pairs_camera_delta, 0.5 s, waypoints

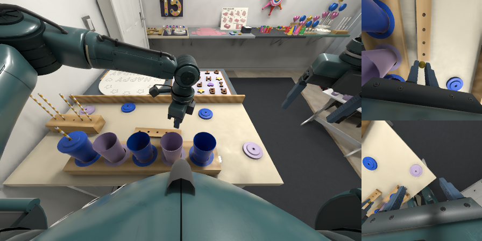R 329 -27 310, 0 66 75, 86 38 -33, 88. L -11 9 461, -12 64 76, 29 -71 64, 16. Base. Head 0 48. Camera 1296, 0 -67 -74

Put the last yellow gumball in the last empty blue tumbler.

R: position x=+0 y=+0 z=+0 | L: position x=+54 y=+9 z=-96 rotation rx=+0.2 ry=+12.3 rz=+13.7 grip=-1 | base forward=+0 left=+0 turn_left=+0.0 | head pan=+0.1 tilt=-0.1
